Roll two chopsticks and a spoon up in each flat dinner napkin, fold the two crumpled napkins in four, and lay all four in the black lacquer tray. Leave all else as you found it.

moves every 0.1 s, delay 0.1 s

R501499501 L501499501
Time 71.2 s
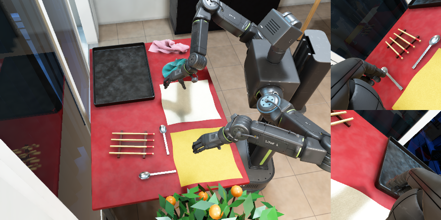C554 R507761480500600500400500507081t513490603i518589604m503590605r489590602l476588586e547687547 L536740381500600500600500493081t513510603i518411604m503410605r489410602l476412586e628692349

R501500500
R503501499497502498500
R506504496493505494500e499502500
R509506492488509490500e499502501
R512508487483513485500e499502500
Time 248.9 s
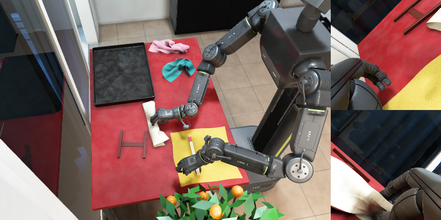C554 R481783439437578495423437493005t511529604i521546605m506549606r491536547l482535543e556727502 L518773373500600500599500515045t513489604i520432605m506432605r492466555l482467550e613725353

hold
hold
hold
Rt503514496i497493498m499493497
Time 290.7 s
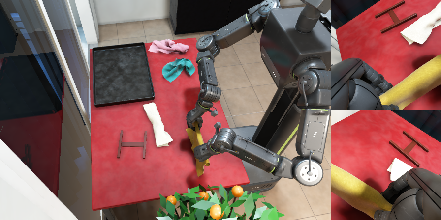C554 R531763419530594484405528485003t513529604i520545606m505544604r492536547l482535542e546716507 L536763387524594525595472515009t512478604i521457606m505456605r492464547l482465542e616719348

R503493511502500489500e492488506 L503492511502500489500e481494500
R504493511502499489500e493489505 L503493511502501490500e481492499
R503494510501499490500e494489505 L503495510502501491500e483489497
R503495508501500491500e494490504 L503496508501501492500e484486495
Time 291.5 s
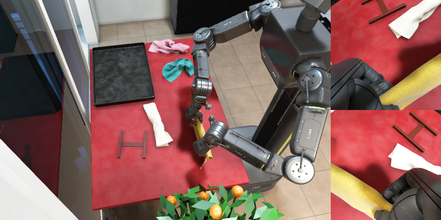C554 R533760424548587486413546486003t513529604i520545606m505544604r492536547l482535542e542709510 L538760392542587527588454514009t512478604i521457606m505456605r492464547l482465543e607713346

R501499502
L501499501
hold
hold
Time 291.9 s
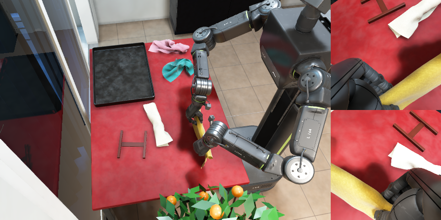C554 R533760425548587486413547486003t513529604i520545606m505544604r492536547l482535542e542709510 L538760392542587527587453514009t512478604i521457606m505456605r492464547l482465543e606713346

hold
hold
hold
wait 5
R502499501498501503500e497494503 L502499501499500504500
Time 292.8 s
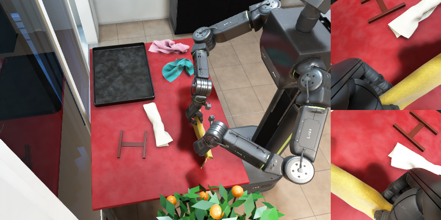C554 R533760425548587486413547486003t513529604i520545606m505544604r492536547l482535542e542709510 L538760392542587527587454514009t513478604i521457606m505456605r492464547l482465542e606713346

R503499502496501507500e495490506 L503499501499500507500e508493494
R504499502495502511500e493486509 L504499502498500511500e512488490
R504499503494501513500e494486508 L505499502498500514500e515488489
R505500503494501514500i499493497e494486507 L505500502498500515500
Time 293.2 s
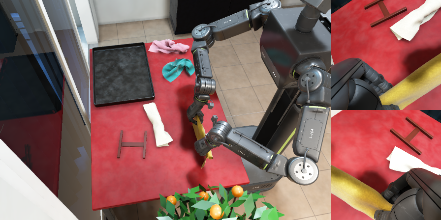C554 R534760425538590481408536486003t513529604i520545606m505544604r492536547l482535542e540705512 L538760392532591526592464515009t512478604i521457606m505456605r492464547l482465542e610710343

R504500503494501514500e495487506 L505500502498500516500
R504501502494501515500e497493505 L504501502498500515500
R504502502493501515500e500501505 L504501501497500515500
R504502502493501515500 L504502501497500515500e519502498
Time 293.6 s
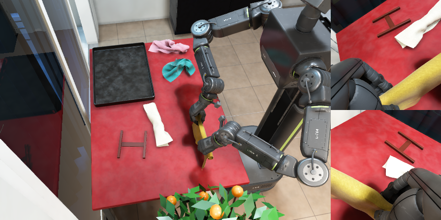C554 R534761425522594475403518485003t513529604i520545605m505544604r492536547l482535542e539702514 L539761393515596523597481516009t512478604i521457606m505456605r492464547l482465542e616708341

R503502502493500514500 L503502501497500516500
R503503502493500514500t500507498i498495498m500498499 L503503502498501516500
R503504502493500514500t500504499i499497499m500499500r500500501l500500501 L503503502498501516500
R503504502493500515500r500500502l500499502 L504504501498500515500
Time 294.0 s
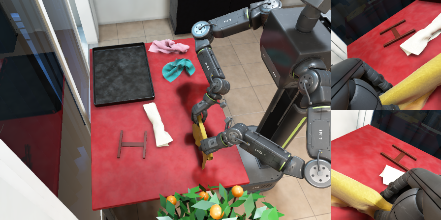C554 R535762425505594467401500484003t513529604i520545606m505544604r492536547l482535542e541705516 L539762392497598521599500515009t512478604i521457606m505456605r492464547l482465542e623708340

R503504502493500515500 L503504501497500515500
R503504502493499515500r500500502 L503504501497500515500
R502506502494499514500l501500501 L502505501497500515500
R501507502495499515500 L502506502498500515500
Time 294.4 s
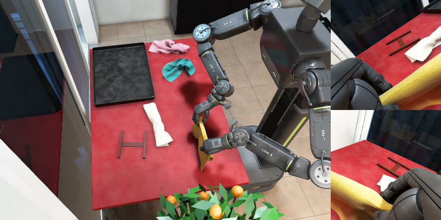C554 R535763425489591460403482484004t513529604i520545606m505544604r492536549l482534544e543710517 L539763392479596518597518515009t513478604i521457606m505456605r492464547l482465543e629710341

R501508502496500515500 L501508501498500516500
R500508501496500515500 L500509501497500516500
R500510500497500515500r500499500e513520499 L499510500497500516500
R498511500497500515500e517524501 L498510501497500516500
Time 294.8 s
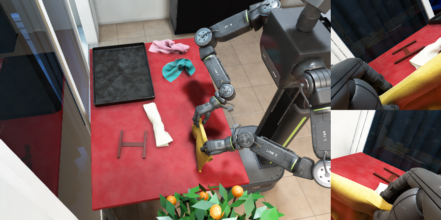C554 R534766425473586456408464485004t513528604i520545606m505544604r492535550l482534545e546716517 L538766392462591515592536514009t512477604i521457606m505456605r492464547l482465542e635715345

R497512501497500515500e520527503 L497512501497500516500
R496512501497500516500i499496499e521526503 L496512501497500516500e519528525
R495513501497500516500e521526502 L495513500497500515500
R494514500497500516500e521524500 L493513499497500515500
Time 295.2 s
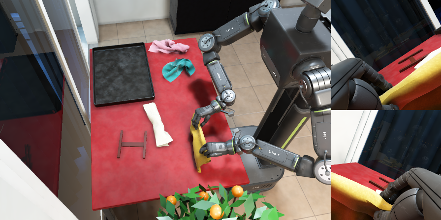C554 R532770424458578454416447487004t513528604i520545606m505544605r492535550l482534545e553725518 L536770392446583513584553513008t512477604i520457606m505456605r492464547l482465542e642724353

R491514499497500515500t500507498i499495498m500498499e521522499 L491513499497500516500
R488514499497500514500t500508498i499494498m500497499r500501499l500500499e520519497 L489513498497500515500e516538554
R486513499497500513500t500509498r500501498e519517496 L488514498498499514500e509536556
R486512499498500512500t501510497i498494497m500497498e516514494 L488515498498499511500e499525540
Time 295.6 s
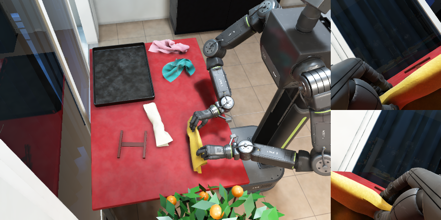C554 R528775424445569452426433489003t513529604i521545606m505544605r492536549l482534544e560732517 L532775391432572511573567512008t512477604i520457606m505455605r492464547l482465542e647737369

R487511499498500510500t501512496i498492497m500496498l500501499e512511493 L488513499498500509500e491515521
R489508499499500507500e509508494 L490508499498500507500e486505502
R493506499499500505500r500501499e507506496 L492504499
R496502500e505503498 L496501500499500503500
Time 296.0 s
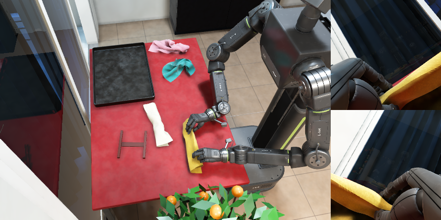C554 R523778423439562451433426490003t513529604i521545606m505544604r492536548l482535543e564735515 L528778391426566509567574511009t512477604i520457606m505456605r492464547l482465542e644740374

Rt500508498i498494498m500497499
Rt500505499i498496499m500498500r500499500 L500499501
Rr500499501l500499501
Ri498495498m500498499r500499502
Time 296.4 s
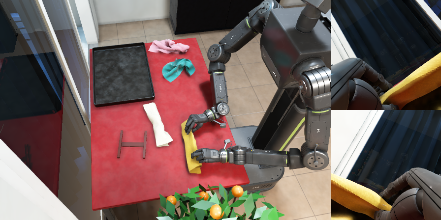C554 R523778423438561451434425490003t513529604i520545606m505544605r492536548l482535543e565736514 L527779391425565509566574511009t512477604i520457606m505456605r492464547l482465542e643740373

Rl500499502
hold
hold
hold
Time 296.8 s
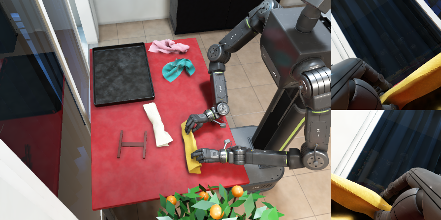C554 R523778423438561451434425490003t513529604i520545606m505543605r492535549l482534545e565736514 L527779391425565509566574511009t512477604i520457606m505456605r492464547l482465542e643740373

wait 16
R500502501500500499500 L500501501500500499500
R499504501501500497500 L499503501500500497500
R497506501501500496500 L497505500500500496500
R497506500501500496500 L497505500501501496500
R497505500500500496500 L497505500501500496500
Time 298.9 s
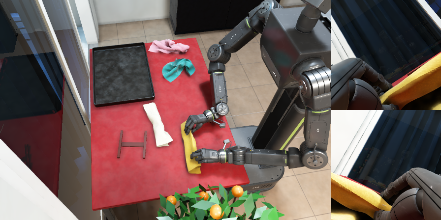C554 R522781423441564451431428489003t513529604i520545606m505543605r492535549l482534545e565736514 L526780391427568510569572511008t512477604i520457606m505455605r492464547l482465542e642741375

R498504500500500497500 L498504500
R499502501500500498500 L500502501500500498500
L501501501
hold
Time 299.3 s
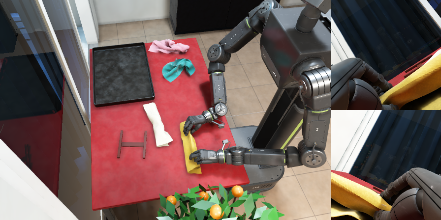C554 R521782423442566452429430489003t513529604i520545606m505543605r492535549l482534545e565736514 L526782391429570510571570511008t512477604i520457606m505455605r492464547l482465542e642742377

hold
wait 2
Rt500505499i499496499m500499500r500499501 Lt501487497i498508497m500503498r500500501l500500501
Rt500501499i500502500m500504500r500499502l501499502 Lt501492498i499500499m500497499r500502502
Rt500496500i500509500m500510500r500499504l501499503 Lt500498500i500491500m500491500r500501505l501501504
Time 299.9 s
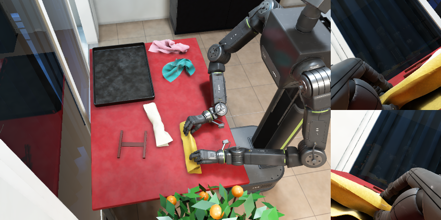C554 R521782423442566452429430489004t513529604i520545606m506544605r492535550l482534546e565736514 L526782390429570510571570511009t513477604i521456606m505454605r492465548l482465543e642742376

Rt499494500i500513500m500511500l500500503 Lt500500501i499490499m500490500r500501507l501502506
Ri500509499r499500503l500500503 Lt500501501i499489499m501492501
Rr500500502 Lt500501500i499493500m500496501r500501504
Li500497500r500500502l500500502
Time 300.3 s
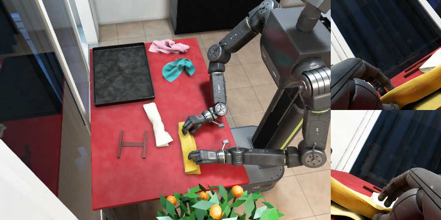C554 R521782423443566452429430489020t512523604i520556605m506555605r492534554l482533549e564736514 L526782390429570510571570511020t512477605i520444605m505444605r492466555l482467549e642742376

Rr500500501 Lr500500501
Ri500499500 Li500501500m500501500
hold
hold
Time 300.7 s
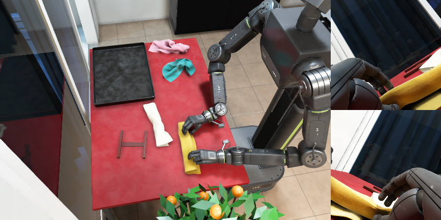C554 R521782423443566452429430489020t512523604i520556605m506555605r492534555l482533550e564736514 L526782390429570510571570511020t513477604i520444605m505444605r492466556l482467550e642742376

hold
hold
hold
R506497502 L504497502
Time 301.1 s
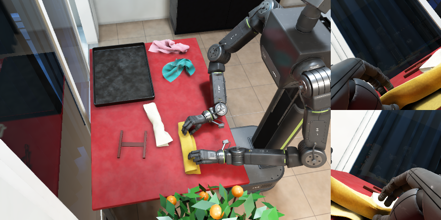C554 R521782423443566452429430489020t512523604i520555605m506555605r492534555l482533550e564736514 L526782390429570510571570511020t513477604i520444605m505445605r492466556l482467550e642742376

R510493504 L508494502
R512485508500498499500 L511488503500500499500
R510478510500497497500 L508480504
R505477512501495495500 L501473504500500499500e505525600
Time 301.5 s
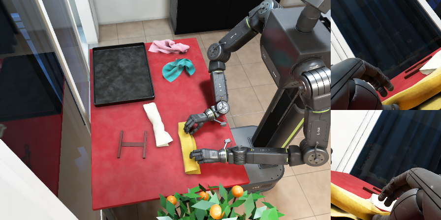C554 R525778425444567451428431488020t512523604i520555605m506555605r492534555l482533550e564735519 L528778391430571510572569511020t513477604i520444605m505445605r492466556l482467550e647744383

R501479512501493494500 L502477503500500495500e488522621
R498482511502492493500 L503483501501500492500e480512595
R497481512502491491500 L502485502502500488500e479504556
R498480514504490489500 L496478502502501486500e478502525
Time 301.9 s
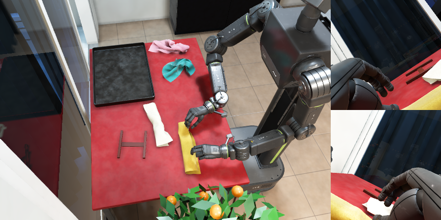C554 R525771429454572448424438480020t512523604i520555605m506555605r492534555l482533550e560730527 L529771392436576511576563511020t513477604i520444605m505445605r492466556l482467550e643749415

R499478518505489488500 L491474503502502485500e475504507
R500477521507489487500e479463531 L488473505501505485500e473504491
R500478523509490487500e479460529 L485477507499508487500e474505475
R501479523511491488500e480458525 L484480507498511488500e474503464
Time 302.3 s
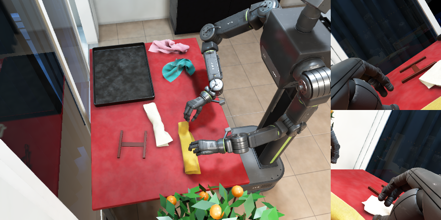C554 R525764435472581449419452466020t512523604i520555605m506555605r492534555l482533550e553718538 L525763394450585515587549508020t513477604i520444605m505445605r492466556l482467550e635751415

R502482523512491489500e482459521 L484483507498512490500e473502463
R503484522513492490500 L485486507498512490500e472500468
R504486521513492491500 L486488507498511492500e472499475
R504488520513493492500 L487490507497510493500
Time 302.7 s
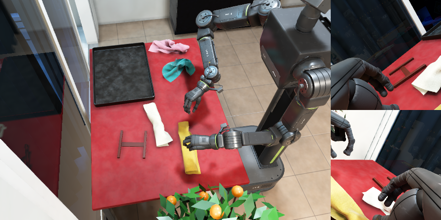C554 R526759443488591459418467452020t512523604i520555605m506555605r492534555l482533550e548705545 L520759396463591519592538494020t513477604i520444605m505445605r492466556l482467550e625751404

R503490517511494493500 L489492506498508495500
R502492514509495495500 L491493505498507496500e483496482
R502495511508497496500 L493494504498506497500e487495480
R502496508506497497500 L495496503498505497500e491495479
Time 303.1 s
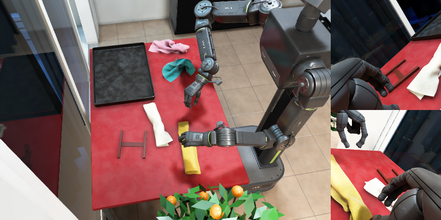C554 R527756449496595470420479444020t512523604i520555605m506555605r492534555l482533550e545695547 L516756398470594519593533485020t513477604i520444605m505445605r492466556l482467550e619750398

R502498505504498498500 Le494497485
hold
R501499501 L500499501
hold
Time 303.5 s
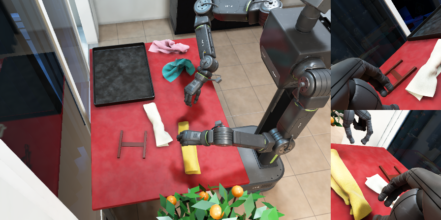C554 R527756450498596473420482442020t512523604i520555605m506555605r492534555l482533550e544693547 L516756399473594519593531482020t513477604i520444605m505445605r492466556l482467550e617749394

hold
hold
B500496496
B500486485
B499472471
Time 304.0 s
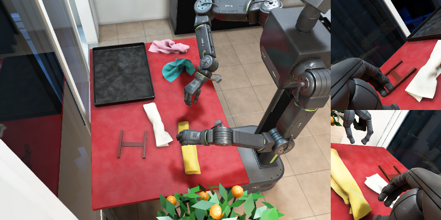C554 R527756453498596473419483443020t512523604i520555605m506555605r492534555l482533550e545693551 L514756401473594520593531481020t513477604i520445605m505445605r492466556l482467550e616749396

B497458457
B496447446
B495440437
B495437434
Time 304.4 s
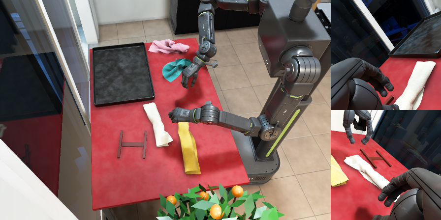C554 R525756490494596473412482456020t512523604i520555605m506555605r492534555l482533550e558693583 L505756441476594523589531467020t513477604i520444605m505445605r492466556l482467550e605749420

B495437434
B496441438
B496449445
B497459457
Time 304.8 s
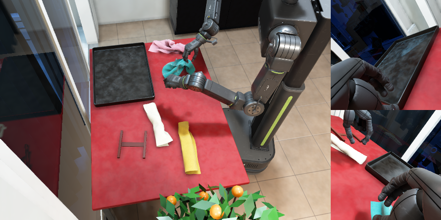C554 R530756534490596474406482472020t512523604i520555605m506555605r492534555l482533550e578693619 L502756489480594527582531452020t513477604i520444605m505445605r492466556l482467550e597749450

B498472471
R500499496501500500500 B500486486
hold
hold
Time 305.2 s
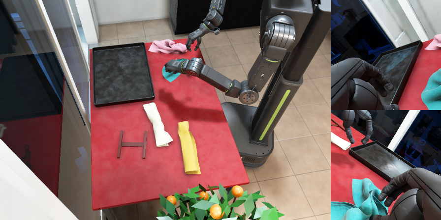C554 R534756547488596475404482477020t512523604i520555605m506555605r492534555l482533550e586693629 L503756504482594528580531448020t513477604i520444605m505445605r492466556l482467550e595749460

hold
hold
hold
hold
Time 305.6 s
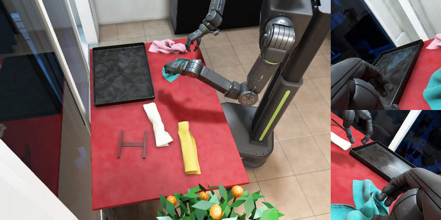C554 R533756546488596476404482477020t512523604i520555605m506555605r492534555l482533550e586693629 L503756503482594528580531448020t513477604i520444605m505445605r492466556l482467550e595749460

hold
hold
R498499504499499499500t500496500i500505500m500505500
R496499510497499498500t500490500i500510500m500510500
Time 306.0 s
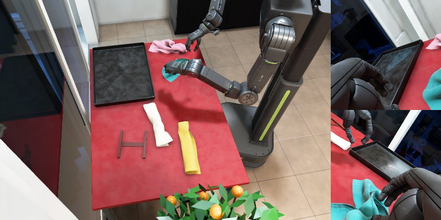C554 R533756546489596475404483477022t512522604i520556605m506556605r492534555l482533550e586693629 L503756503482594528580531448020t513477604i520444605m505445605r492466556l482467550e595749460

R492498519494498497500
R489498524492497496500
R485498531490496495500
R482497535489495494500
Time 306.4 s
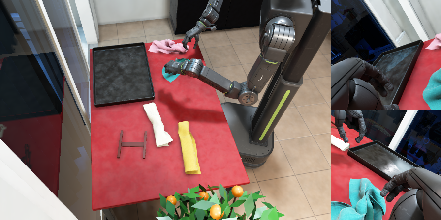C554 R530755554494594467404485475040t512513604i520565605m506565605r492534555l482533550e590689634 L503756503482594528580531448020t513477604i520444605m505445605r492466556l482467550e595749460

R481497537488495494500
R481496536488495494500
R483496532489496495500
R484496530491497495500
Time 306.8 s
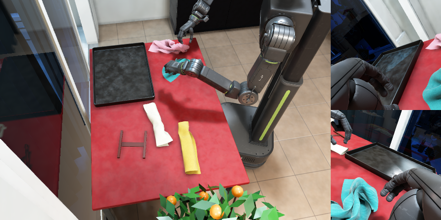C554 R524755565503589454405488471040t512513604i520565605m506565605r492534555l482533550e589676634 L503756503482594528580531448020t513477604i520444605m505445605r492466556l482467550e595749460

R486496526493498496500
R488497523494498496500e483478484
R490497519494498497500e489490489
R493498516495498497500e493500494
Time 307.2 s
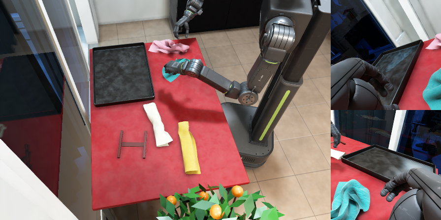C554 R519754574508584447405490469040t512513604i520565605m506565605r492534555l482533550e583667629 L503756503482594528580531448020t513477604i520444605m505445605r492466556l482467550e595749460

R495499512496498497500e496501496
R497499509e496503497
Re497503498
hold
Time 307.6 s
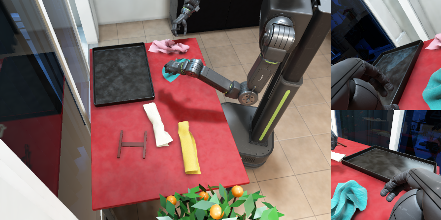C554 R517753578512582444406491468040t512513604i520565605m506565605r492534555l482533550e582668629 L503756503482594528580531448020t513477604i520444605m505445605r492466556l482467550e595749460

R500499500500500500500
hold
hold
hold
L500497503501501502500
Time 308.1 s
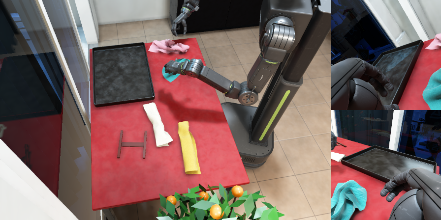C554 R517753578512582444406491468040t512513604i520565605m506565605r492534555l482533550e582668629 L503756503482594528580531448020t513477604i520444605m505445605r492466556l482467550e595749460

L499492510502504505500
L498484521505509510500e493498495
L498475534508514516500e489496491
L499466545511518521500e486495487
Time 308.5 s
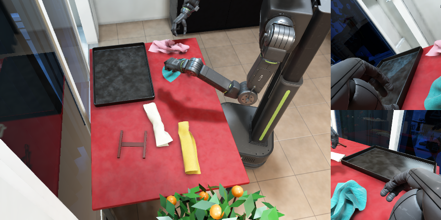C554 R517753578512582444406491468040t512513604i520565605m506565605r492534555l482533550e582668629 L502751509476591534571541443020t513477604i520444605m505445605r492466556l482467550e594749459

L503457553515520525500e483493486
L507451556519520528500e481491483
L513448556523518528500e480489480
L515450550526514526500e478487478
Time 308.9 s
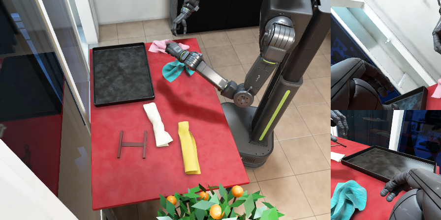C554 R517753578512582444406491468040t512513604i520565605m506565605r492534555l482533550e582668629 L503735529461572558541570441020t513477604i520444605m505445605r492466556l482467550e588746453

L515456541527508521500e476485476
L509467527526500514500e476482474
L501480514523492504500e476480474
L493492503520486494500e476479476
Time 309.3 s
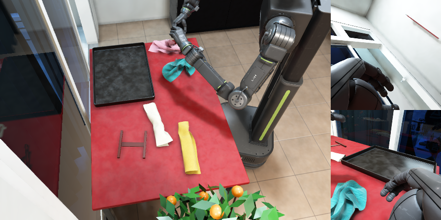C554 R517753578512582444406491468040t512513604i520565605m506565605r492534555l482533550e582668629 L506722541452543576523590464020t513477604i520444605m505445605r492466556l482467550e580740445

L490499496516484484500e477480481
L490505494512485476500e478481485
L492514494508486470500e480481488
L496526494502488466500e480481489
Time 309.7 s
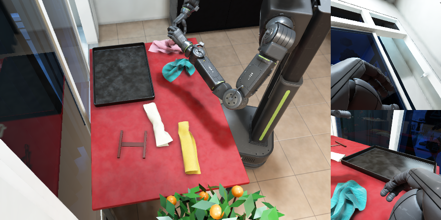C554 R517753578512582444406491468040t512513604i520565605m506565605r492534555l482533550e582668629 L502723540448543574549586485020t513477604i520445605m505445605r492466556l482467550e572734438

L502538492496489463500e481480489
L510549490490491461500e482480488
L520555487484493461500e484480489
L528557484481496463500e485480489
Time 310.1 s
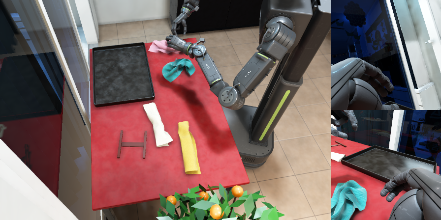C554 R517753578512582444406491468040t512513604i520565605m506565605r492534555l482533550e582668629 L505739536464568564582555487020t513477604i520445605m505445605r492466556l482467550e567727435

L535554481479499465500e487481490
L539549479479501467500
L540541478479503470500
L538533479482504475500
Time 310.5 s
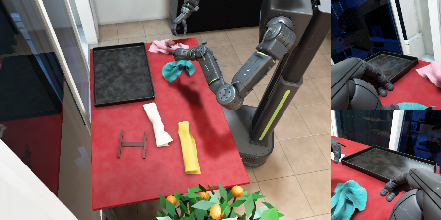C554 R517753578512582444406491468040t512513604i520565605m506565605r492534555l482533550e582668629 L518758529495590543596515479020t513477604i520445605m505445605r492466556l482467550e564722431

L533525481485504480500
L526517485489503485500
L518510490492502489500e494493499
hold
